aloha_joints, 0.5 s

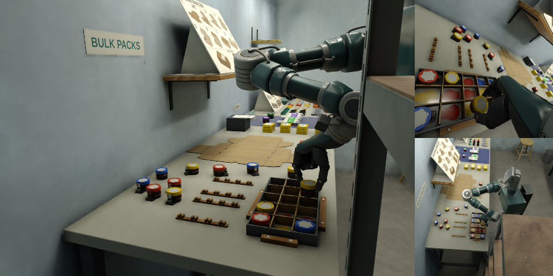R joints 84 -2 -112 131 -105 115 8, 265 20 84, 2 -1 -100, 64 -77 2, 23, tips 15 20 124, 15 71 125, 6 45 63, -10 42 56, -22 41 51. Torso joints 695. Base. Camera 427 739 367, 11 -97 -23, -99 -11 -3
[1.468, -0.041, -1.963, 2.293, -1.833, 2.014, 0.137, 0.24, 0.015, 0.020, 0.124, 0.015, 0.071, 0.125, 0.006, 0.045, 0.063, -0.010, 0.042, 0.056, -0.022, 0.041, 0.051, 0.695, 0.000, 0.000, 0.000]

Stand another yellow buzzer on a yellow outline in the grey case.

[1.455, -0.049, -1.993, 2.278, -1.852, 1.997, 0.138, 0.08, 0.016, 0.030, 0.123, 0.016, 0.061, 0.123, 0.006, 0.044, 0.064, -0.010, 0.042, 0.056, -0.021, 0.041, 0.051, 0.695, 0.000, 0.000, 0.000]
